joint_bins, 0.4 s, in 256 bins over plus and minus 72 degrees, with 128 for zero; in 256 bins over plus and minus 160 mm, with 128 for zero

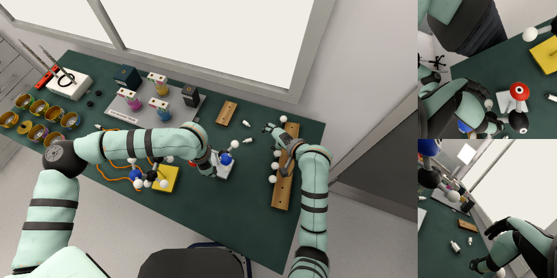R joints 16 21 17 110 76 -82 2, 514 -285 117, 35 28 -89, 83 35 44, 53, tips 13 7 105, 18 72 106, 4 72 106. L joints 99 25 -79 94 120 -87 -60, 427 -74 181, 62 -8 -78, 78 20 59, 53, tips 12 -7 104, 18 -72 106, 3 -73 105. Torso joints 290. Base. Camera 148 -155 850, 46 10 -88, -2 -99 -13

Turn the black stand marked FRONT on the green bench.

124 128 138 114 142 139 91 169 128 128 128 128 128 128 128 128 128 132 113 124 85 164 99 108 167 128 128 128 128 128 128 128 128 128 128 128 128 128
